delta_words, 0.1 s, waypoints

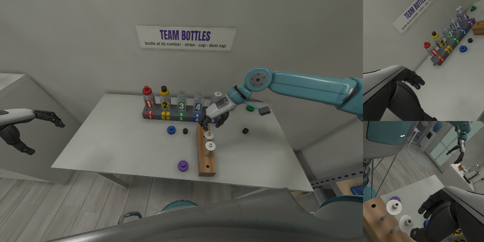R 123 399 289, 0 100 1, -98 0 -18, 33, tips 15 22 125, 22 70 126, 4 71 125. L -428 329 198, 0 100 0, -26 0 -96, 85, tips 15 3 124, 21 -97 125, 4 -97 125. Base. Camera 622, 0 78 62, 100 0 0

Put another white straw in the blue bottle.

R left 3 down 10 near 10 tipaway 0 open 1t500499500i500500500m500500500 L away 1 close 1t500500500i500500500m500499500 B499500500
